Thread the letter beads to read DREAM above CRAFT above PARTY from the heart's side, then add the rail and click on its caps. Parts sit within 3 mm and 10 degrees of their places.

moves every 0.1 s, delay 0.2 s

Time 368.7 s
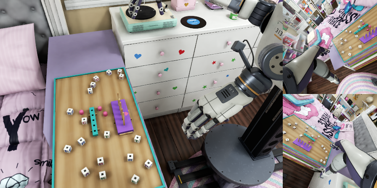C546 R507593450500600500403500475096t515488623i521606624m504606625r487607622l472604602e563589518 L544612333500600500597500525096t515512623i521394624m504394625r487393622l472396602e624606295

hold
B504500505
B514500516
B527500532
B540500546
B550498558
B557495566
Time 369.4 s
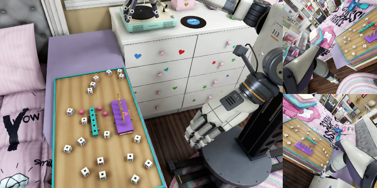C546 R496592434500600500406500467096t515488623i521606624m504606625r487607622l472604602e546589506 L543612321500600500594501533096t515512623i521394624m504394625r487393622l472396602e626606288

B560493570
B559490569
B554487565
B546487557
B535489544
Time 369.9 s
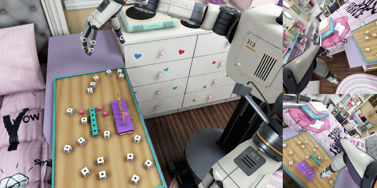C546 R468593384500600500417501444096t515488623i521606624m504606625r487607622l472604602e499589468 L542613286500600500583500556096t515512623i521394624m504394625r487393622l472396602e630606277

B524491530
B510495514
hold
hold
hold
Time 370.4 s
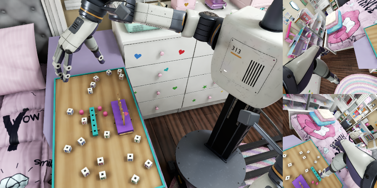C546 R460593366500600500423501436096t515488623i521606624m504606625r487607622l472604602e483589452 L543613276500600500577500564096t515512623i521394624m504394625r487393622l472396602e633606275

hold
hold
hold
hold
hold
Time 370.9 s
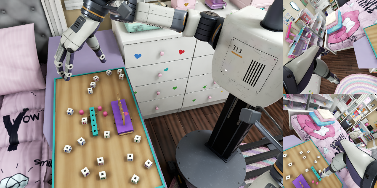C546 R461593366500600500423500437096t515488623i521606624m504606625r487607622l472604602e483589452 L544613276500600500577500563096t515512623i521394624m504394625r487393622l472396602e633606275

hold
hold
R508510496t500503501i500497501m500496500r500497500l500498501
R518522491t500512501i500488501m500488500r500488500l500491505
R527535486500498500500m500488500r500488500l500492504
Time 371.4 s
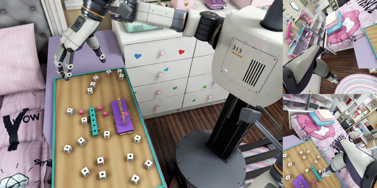C546 R462593366500600500423500437096t515488623i521605624m504606625r487606622l472604603e483589452 L544612276500600500577500563096t515512623i521394624m504394625r487393622l472396602e633606275

R531543484500497500500t500512500i500489500m500488500r500489500l500493503
R533548483500497500500t500511500i500489500m500488500r500488500l501489503
R533548483500497500500t500513500i500488500m500488500r500488500l500487502
R534548483500497499500t500513500i500489500m500488500r500488500l500489500e499516491
R534548482500497499500t500501500i500498500m500497500r500494500l499497499
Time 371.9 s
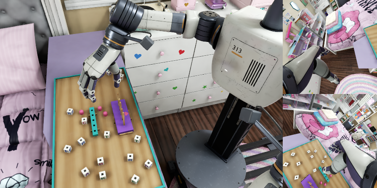C546 R477614358500600500425500434062t515508624i521585626m504585625r488586622l473585610e482599450 L544612276500600500577500563096t515512623i521394624m504394625r487393622l472396602e633606275

R534549483500497500500t500504500i500498500m500499500r500494500l500498499
R533548483500497500500i500495500m500495500r500496500l500498500
R533548483500497500500i500495500m500495500
R533548483500497500500t500499500i500499500m500499500
R532549483500497500500t500506499i500497499m500499499
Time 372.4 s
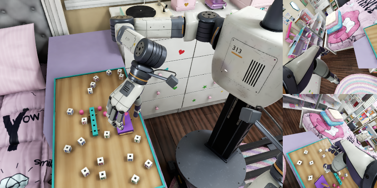C546 R494638350500600500429500430046t515516624i521577626m504577625r488576622l473578609e482609443 L544612276500600500577500563096t515512623i521394624m504394625r487393622l472396602e633606275

R530550485500497499500t500503500i500499500m500499500e505524481
R525554487500497500500t500504500i500497500m500498500e505524486
R518555491500497500500t500499500i500501500m500501500
R511557495t500499500i500501500m500499500
R505554498499498500500t500499500i500501500
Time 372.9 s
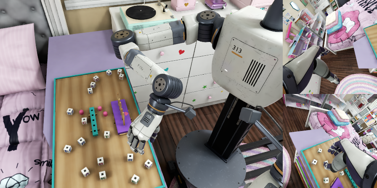C546 R507665343500600501432500426041t515519624i521575625m504576625r488576622l473578609e484621435 L544612276500600500577500563096t515512623i521394624m504394625r487393622l472396602e633606275

R502545499499498500500m500499500
R500531500
R500518500500499500500
R500509501
R500503500
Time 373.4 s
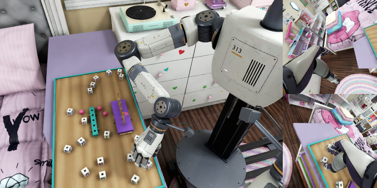C546 R509684342500600500434500425042t515518624i521576625m504575625r488576622l473578609e487632436 L544612276500600500577500563096t515512623i521394624m504394625r487393622l472396602e633606275

hold
hold
hold
R500509501t500512500i500488500m500488500r500488500l500489500e500501501
R499517503e501504503
R499519503t500511500i500488500m500488500r500488500l500489500
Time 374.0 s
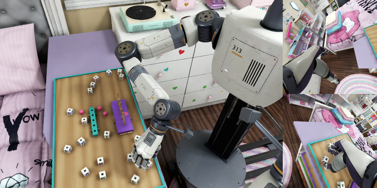C546 R509685342500600500435500424042t515518624i521575625m504575625r488576622l473578609e487632436 L544612276500600500577500563096t515512623i521394624m504394625r487393622l472396602e633606275

R499513501t500502499i500498499m500499499l500494500
R500506500t500506498i500497499m500499499r500495500l500494500
Rt501512497i500495498m500499499
Rl500498500
R499499501i500494498m500497499
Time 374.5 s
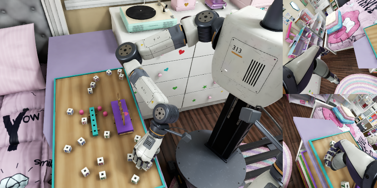C546 R508691343500600500435500424019t515530624i521564625m504564625r488561622l472563609e488635437 L544612276500600500577500564096t515512623i521394624m504394625r487393622l472396602e633606275

R496491506500501500500i499493499m500495499r500499500l500499500
R492483514500503500500i499492498
R484483527499508500500t501510497
R477488539499512500500r500499500l500499500e496491537
R474489546500515500500e496487542
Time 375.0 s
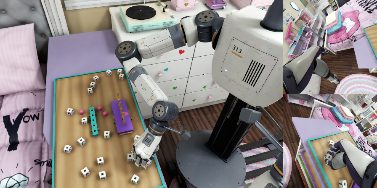C546 R506687346500600500432500426018t515531624i521564625m504564625r488559622l472561609e487632442 L544612276500600500577500563096t515512623i521394624m504394625r487393622l472396602e633606275

R474484545500516501500
R475476543500516501500
R478470539500516500500
R479465537500516500500
R480464536501515500500
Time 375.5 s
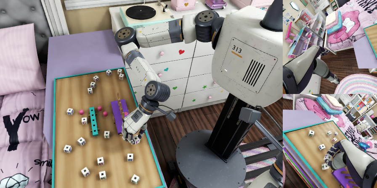C546 R494679368499600499416498446017t515531624i521563625m504563625r488558622l472560609e486625462 L544612276500600500577500563096t515512623i521394624m504394625r487393622l472396602e633606275

R480465535501515501500e503479525
R481471532501514500500e504481523
R485484525500511500500e504486520
R490498517500508500500e504496512
R495505508
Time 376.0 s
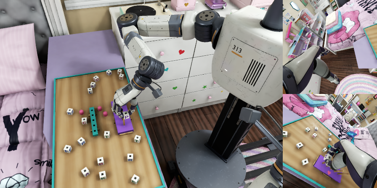C546 R484662385498600499405498470017t515531624i521563625m504563625r488558622l472560609e488616476 L544612276500600500577500563096t515512623i521394624m504394625r487393622l472396602e633606275

R498506502
hold
hold
hold
R500502500501499500500
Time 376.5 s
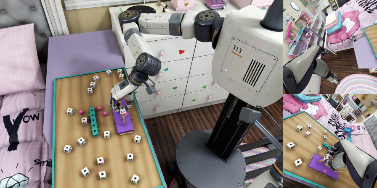C546 R482664388498600499403498474017t515531624i521563625m504563625r488558622l472560609e488617477 L544612276500600500577500563096t515512623i521394624m504394625r487393622l472396602e633606275

R500504500501498500500
R501506500
R500506500
R500508500
R500510500
R500516500t500511497m500495498
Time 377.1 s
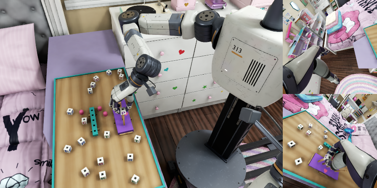C546 R482666388498600500404498473017t515531624i521563625m504563625r488558622l472560609e489618477 L544612276500600500577500563096t515512623i521394624m504394625r487393622l472396602e633606275

R500521500
R500527500
R500530500
R500530500
R500527500e501507498
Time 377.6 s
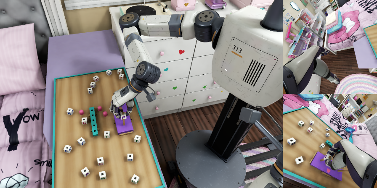C546 R482676388498600500404498473017t515531624i521563625m504563625r488558622l472560609e489622477 L544612276500600500577500563096t515512623i521394624m504394625r487393622l472396602e633606275

R500520500
R500514500
hold
hold
R500500500
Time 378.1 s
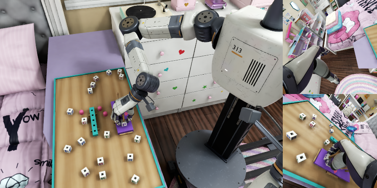C546 R482687388498600500404498473017t515531624i521563625m504563625r488558622l472560609e490625476 L544612276500600500577500563096t515512623i521394624m504394625r487393622l472396602e633606275

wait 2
R500501500t500505499i500497499m500497499
Rt500499500i500499500m500499500
Rt500498500i500502500m500502500r500502500l500502500
R500498500t500496500i500504500m500505500r500505500l500505500
R499486498t500490500i500511500m500509500r500516500l500515500
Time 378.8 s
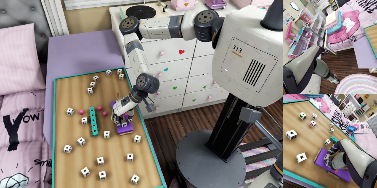C546 R482687388498600500404498473020t515529624i521564625m503564625r488558622l472560609e490625476 L544612276500600500577500563096t515512623i521394624m504394625r487393622l472396602e633606275

R495474494t500490500i500510500m500510500l500515500
R486475479501496500500r500512500
R477485463501492499500l500505500
R470495452500489499500e490499465
R468501448500488499500e491501463
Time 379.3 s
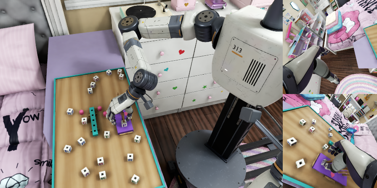C546 R477679381499600501405499468041t514518624i521575625m503575625r488576622l472577609e488623471 L544612276500600500577500564096t515512623i521394624m504394625r487393622l472396602e633606275

R468504449500488500500e493502461
R468504449499488500500e495502461
R467504449499488500500
R468505449499487500500
R469505451499488500500
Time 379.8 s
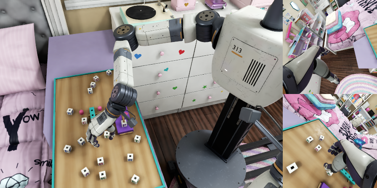C546 R461680355500600501414501449042t514518624i521575625m503575625r488576622l472578610e484624451 L544612276500600500577500564096t515512623i521394624m504394625r487393622l472396602e633606275

R471505454499489501500
R478508465499491501500
R486510478499494501500
R493510490499497500500
R498507496e501501496
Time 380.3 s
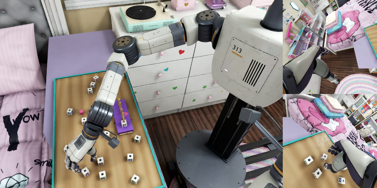C546 R449683336500600500424501435042t514518624i521575625m503575625r488576622l472578610e486626433 L544612276500600500577500564096t515512623i521394624m504394625r487393622l472396602e633606275

R500504500e499498499
hold
hold
hold
R500510501t501506500i500495500m501494500r500493500l500496500
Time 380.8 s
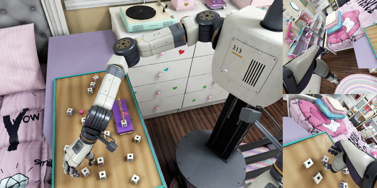C546 R449685334500600500425500434042t514518624i521575625m503575625r488576622l472578610e486625431 L544612276500600500577500563096t515512623i521394624m504394625r487393622l472396602e633606275

R501518501t501512500i500489500m501488500r500487500l500490500
R501520501t500512500i500489500m500488500r500487500l500489500
R500513500t500509500i500495500m500495500r500494499l500490500
R500506500t500502500i500495500m500496500r500497499
Ri500499500m500499500r500496500l500495499
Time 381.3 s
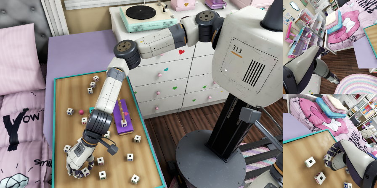C546 R449691335500600500424500434020t515529624i521565625m504564625r488563622l472566610e487628431 L544612276500600500577500563096t515512623i521394624m504394625r487393622l472396602e633606275

R500501500t501505498i500496499m500498499
R500499500t501511497i500495498m500498499
R501487502t501511497
R503472506t501511497i500493498m500496499r500498500l500498500
R509461518500502501500
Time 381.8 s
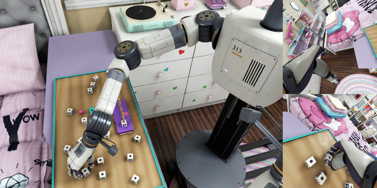C546 R449690335500600500425500434018t515530624i521564625m504563625r488559622l472561609e487628431 L544612276500600500577500563096t515512623i521394624m504394625r487393622l472396602e633606275

R515459530501504501500m500495498
R521466541500507500500e493483542
R524474547500510500500e496485545
R526481552500511500500e499488546
R527482552500511500500
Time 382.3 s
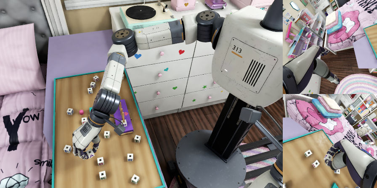C546 R457673350499600499419499442017t515530624i521563625m504563625r488558622l472559609e483621449 L544612276500600500577500563096t515512623i521394624m504394625r487393622l472396602e633606275

R527482552501511499500
R527482552501512499500
R527483552501512500500
R527484551500511500500
R527489551500511500500e513489539
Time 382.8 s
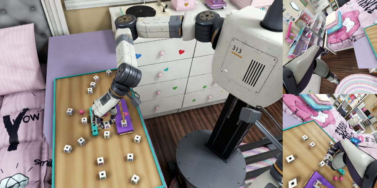C546 R470664376498600499409498459017t515530624i521563625m504563625r488557622l472559609e486616470 L544612276500600500577500563096t515512623i521394624m504394625r487393622l472396602e633606275

R525496548500510499500e514489536
R517507533501508499500
R509515519501506499500
R503514507
R501510502
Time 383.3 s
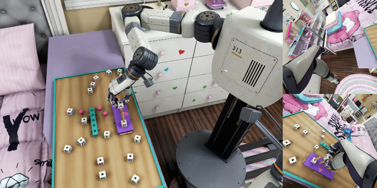C546 R480663395498600499404498473017t515530624i521563625m504563625r488557622l472559609e491614485 L544612276500600500577500563096t515512623i521394624m504394625r487393622l472396602e633607275

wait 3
R500500500
hold
R500501500500499500500
R500504500501497501500
R500506500501497501500
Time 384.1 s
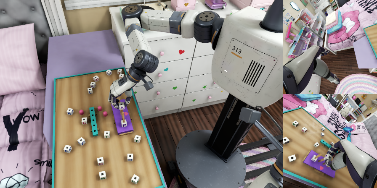C546 R480666396498600500404498474017t515530624i521563625m504563625r488557622l472559609e492614485 L544612276500600500577500563096t515512623i521394624m504394625r487393622l472396602e632607275

R501506500501498500500
R500507500
R500510500
R500517500
R500524500t500510497
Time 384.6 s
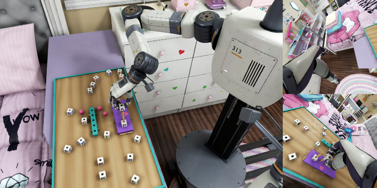C546 R480669396498600501404498470017t515530624i521563625m504563625r488557622l472559609e492615485 L544612276500600500577500563096t515512623i521394624m504394625r487393622l472396602e632607275

R500530500
R500532500
R500528500
R500522501
R501514501
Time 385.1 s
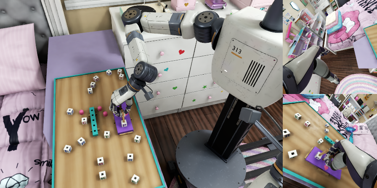C546 R480682396498600501404498470017t515530624i521563625m504563625r488557622l472559609e492621484 L544612276500600500577500563096t515512623i521394624m504394625r487393622l472396602e632607275

hold
hold
hold
R500501500t500508498i500495499m500497499
Rt500503500i500498500m500499500
Rt500499500i500501500m500501500r500501500l500501500
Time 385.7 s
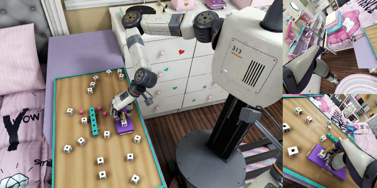C546 R481687396498600501404498470017t515530624i521563625m504563625r488557622l472559609e492622484 L544612276500600500577500563096t515512623i521394624m504394625r487393622l472396602e632607275

R500497499t500497500i500503500m500503500r500504500l500504500
R500485499t500495500i500505500m500505500r500506500l500506500
R500470500t500488500i500511500m500512500r500512500l500514501
R499455501t500491500i500509500m500510500l500514500e499480505
R497446501m500506500r500510500l500511500
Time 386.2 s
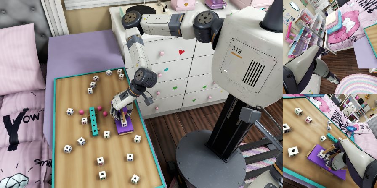C546 R481683395498600501404498470026t515526624i521568625m504567625r488562622l472564609e492620484 L544612276500600500577500563096t515512623i521394624m504394625r487393622l472396602e632607275

R485448502500504500500r500507500
R471459505500508500500
R456480509500510499500
R447501511500510499500
R443514512500510500500
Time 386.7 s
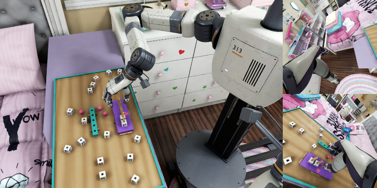C546 R473661397498600501403498477042t515518624i521575625m504575625r487575622l472578609e492612486 L544612276500600500577500564096t515512623i521394624m504394625r487393622l472396602e633606275

R443518511500510500500
R443519511499510500500
R444520511499511500500e495504489
R444520512500511501500e494503487
R444520511500510501500
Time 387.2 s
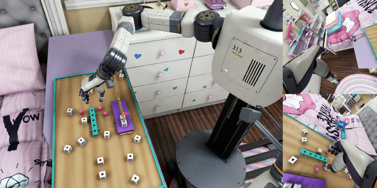C546 R445667403500600500400500494042t515518624i521575625m504575625r487576622l472578609e491614484 L544612276500600500577500564096t515512623i521394624m504394625r487393622l472396602e633606275

R447524511500510501500
R453527509500510501500
R468526506500507501500
R482523503500505501500
R493516501
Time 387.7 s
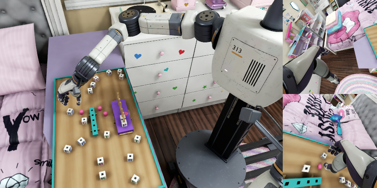C546 R419679408500600500401500512042t515518624i521575625m504575625r487576622l472578609e488618475 L544612276500600500577500564096t515512623i521394624m504394625r487393622l472396602e633606275

R498509500
hold
R501502500500500500500
hold
hold
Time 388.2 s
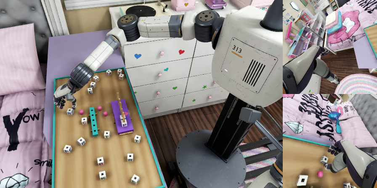C546 R416684408500600500401500515042t515518624i521575625m504575625r487576622l472578609e488620473 L544612276500600500577500563096t515512623i521394624m504394625r487393622l472396602e633606275

hold
R501509500t500512501i500488500m500488500r500488500l501488500
R502518499
R502519499t500512500i500488500m500488500r500489500l500489500
R500513500t501505499i500497499m500498499
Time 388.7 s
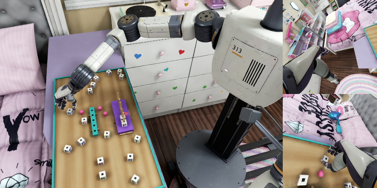C546 R417688408500600500401500515025t515526625i521567626m504566626r487567622l473569609e488622473 L544612276500600500577500563096t515512623i521394624m504394625r487393622l472396602e633606275

R500507501t501508498i500496499m500498499r500494500l500495500
Rt501513496i500494498m500497498
hold
R500498499i499492498m501495499l500498500
R504489499
